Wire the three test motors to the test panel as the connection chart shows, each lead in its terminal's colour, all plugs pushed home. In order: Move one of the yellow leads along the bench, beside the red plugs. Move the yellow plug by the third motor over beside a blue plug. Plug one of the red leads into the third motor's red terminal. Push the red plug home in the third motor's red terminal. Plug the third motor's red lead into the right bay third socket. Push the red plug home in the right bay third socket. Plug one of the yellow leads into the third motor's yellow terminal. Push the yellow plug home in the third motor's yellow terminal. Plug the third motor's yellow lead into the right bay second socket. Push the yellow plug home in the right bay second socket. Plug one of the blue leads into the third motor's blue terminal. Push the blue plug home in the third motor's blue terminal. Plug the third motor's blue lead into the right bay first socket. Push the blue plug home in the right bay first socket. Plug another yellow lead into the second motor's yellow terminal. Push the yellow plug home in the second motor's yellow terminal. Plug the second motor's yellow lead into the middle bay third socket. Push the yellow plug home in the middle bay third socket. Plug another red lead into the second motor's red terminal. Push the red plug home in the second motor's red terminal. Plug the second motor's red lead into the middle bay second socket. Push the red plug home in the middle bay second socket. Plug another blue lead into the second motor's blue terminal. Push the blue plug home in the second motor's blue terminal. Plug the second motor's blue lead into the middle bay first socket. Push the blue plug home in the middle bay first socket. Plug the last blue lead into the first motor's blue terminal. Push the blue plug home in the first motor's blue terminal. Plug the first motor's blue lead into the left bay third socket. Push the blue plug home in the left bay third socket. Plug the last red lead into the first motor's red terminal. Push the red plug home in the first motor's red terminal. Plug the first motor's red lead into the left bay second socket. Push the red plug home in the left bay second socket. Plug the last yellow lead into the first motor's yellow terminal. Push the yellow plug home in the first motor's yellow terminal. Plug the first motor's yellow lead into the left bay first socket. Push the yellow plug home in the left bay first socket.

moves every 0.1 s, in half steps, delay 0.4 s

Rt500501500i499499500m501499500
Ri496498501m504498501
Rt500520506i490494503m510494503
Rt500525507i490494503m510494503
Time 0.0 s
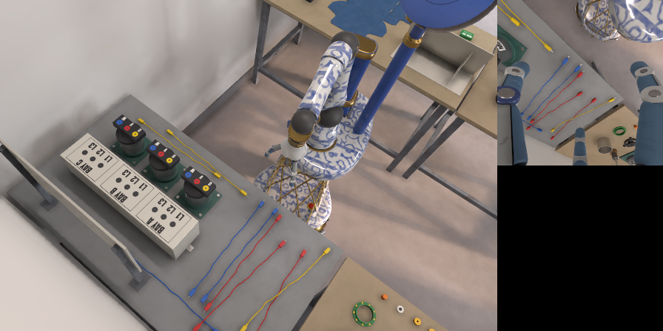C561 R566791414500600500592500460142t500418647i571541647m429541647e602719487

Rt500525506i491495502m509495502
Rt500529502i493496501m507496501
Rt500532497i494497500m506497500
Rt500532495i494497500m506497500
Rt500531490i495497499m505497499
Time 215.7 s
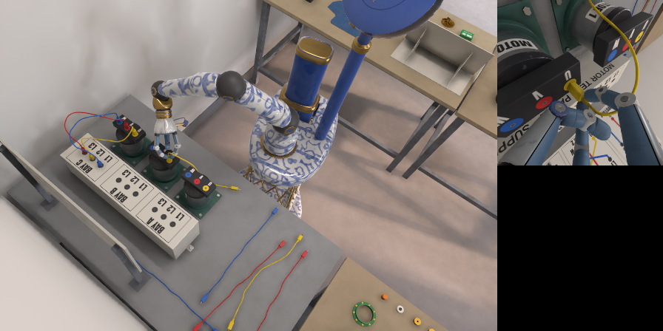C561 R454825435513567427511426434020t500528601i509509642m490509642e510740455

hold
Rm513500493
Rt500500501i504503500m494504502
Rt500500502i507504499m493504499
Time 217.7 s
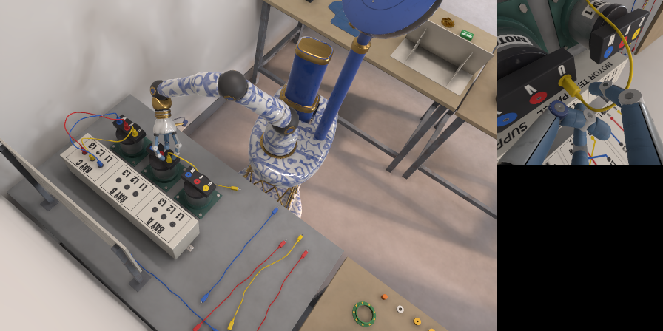C561 R453823434513568428511427433033t500528602i520511646m480511647e511739455

R515436542521512503500
R537450527523522503500
R552466511523528501500
R556478502522532499500
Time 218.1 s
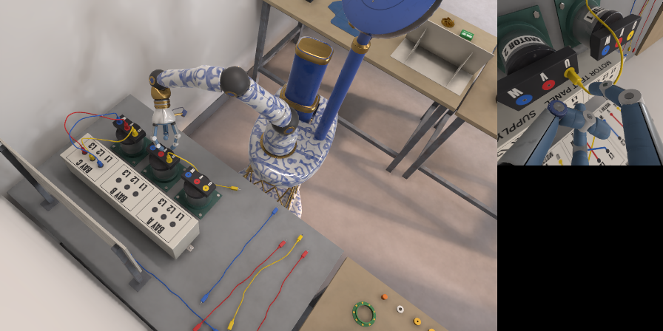C561 R452815442512572431512430429033t500528602i520511646m480511647e513737458

R555488498520532498500
R552496496520532498500
R550504495522532497500
R548512493521532495500
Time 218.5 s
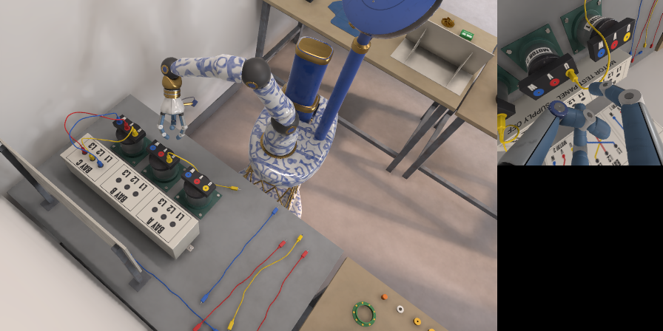C561 R461805447498583444497444417033t500528602i520511646m480511647e535724460

R543520492519534494500
R539526493519534492500
R538532494519532492500
R537536492519532492500
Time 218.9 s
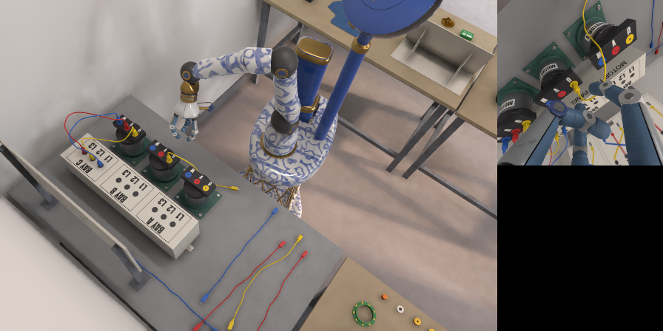C561 R472806447488590458475457413033t500528602i520511646m480511647e554718468

R537540492518534490500
R535542492518534488500
R533544491517534486500
R533544491515534486500
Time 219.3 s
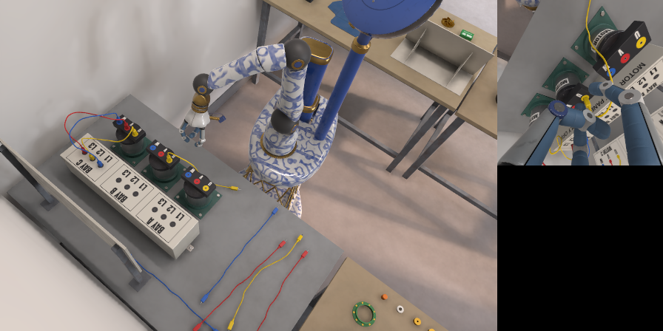C561 R480813446485595474453470417033t500528602i520511646m480511647e561718474

R534544488513534485500
R534540486513534485500
R535540484513534483500
R535538482511534483500
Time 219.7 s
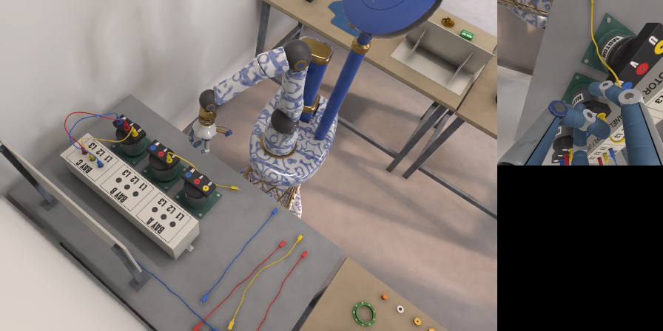C561 R486822444489599488434483427033t500528602i520511646m480511647e561718472

R534534478511532483500
R536532476508532482500
R535530472508534482500
R536526469506534482500
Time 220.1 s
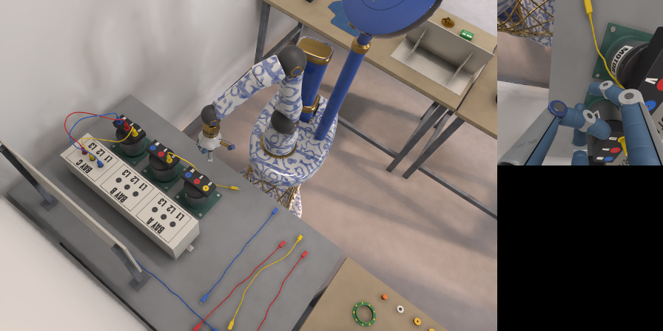C561 R495831441500600500415500448033t500528602i520511646m480511647e555718464

R536522467506532480500
R537520465503532479500
R537522463502532481500
R537526463502532481500
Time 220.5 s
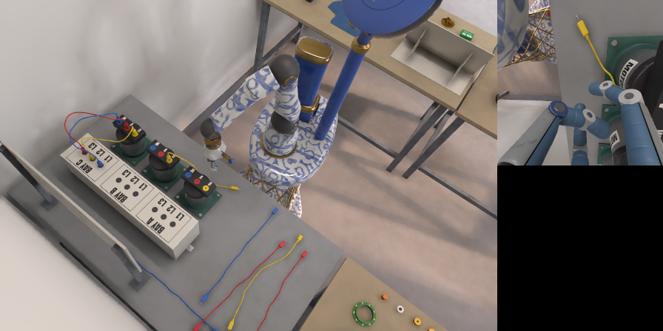C561 R502837436512599505406512467033t500528602i520511646m480511647e551720457

R536542469500528484500
R532558477499522486500
R524560487498512492500
R513552495e476522466
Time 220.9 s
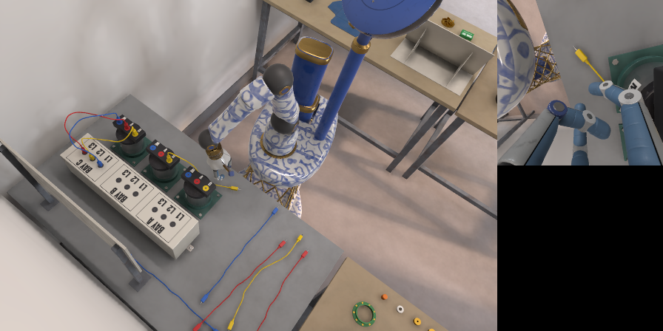C561 R510842429526596503404526490033t500528602i520511646m480511647e546722450

R506530501e489514480
R502510502
hold
hold
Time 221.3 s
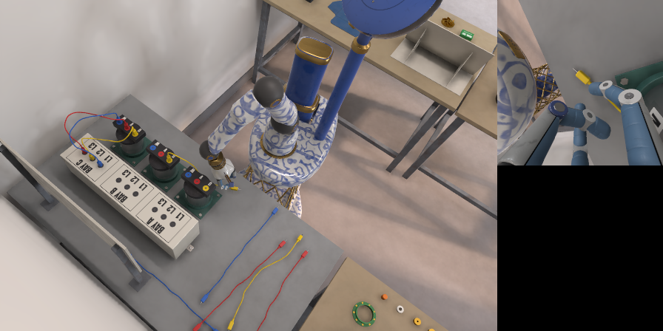C561 R516853424534594500406534503033t500528602i520511646m480511647e539727441

R504516499
R510530498
R509536496
R510532498
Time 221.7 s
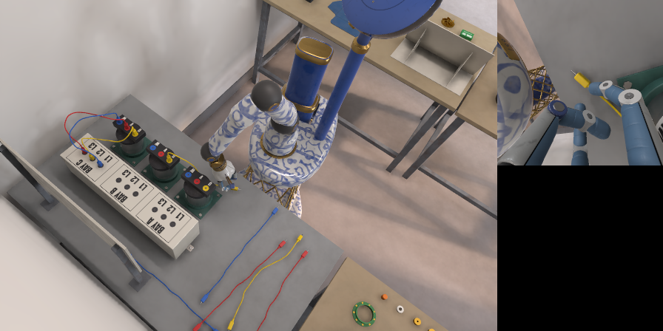C561 R517856424534594499406534503033t500528602i520511646m480511647e538729438

R508528500
R508524500
hold
R500504500
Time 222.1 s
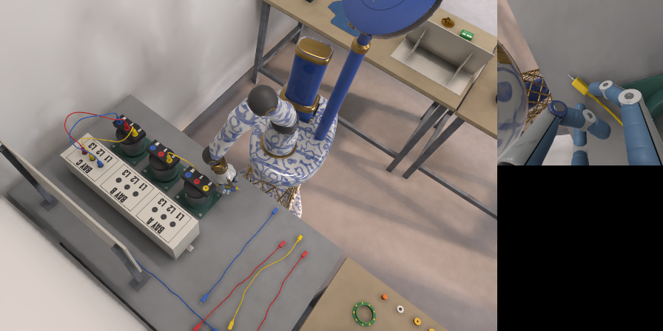C561 R518862424534594499406534502033t500528602i520511646m480511647e535731435

Ri500501500
Ri500502501m499501501
Ri492498501m507497501
Ri489495498m511495498
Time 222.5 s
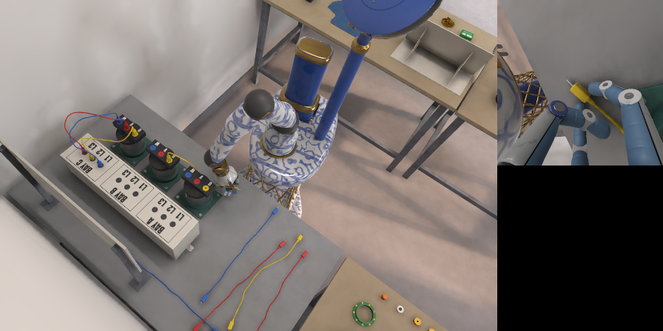C561 R520866424534594499406534503032t500528602i520511646m480511646e533733433

Ri490496498m510495498
hold
hold
Rm505500498
hold
